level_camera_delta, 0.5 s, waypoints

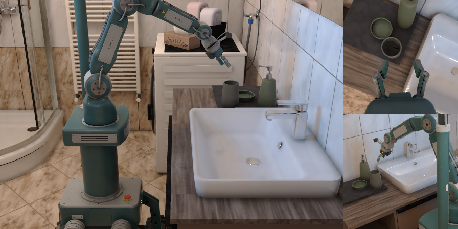R 244 538 1847, 56 81 17, 41 -9 -91, 49. Base. Camera 787, 0 39 92, 100 1 0

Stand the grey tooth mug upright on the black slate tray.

done
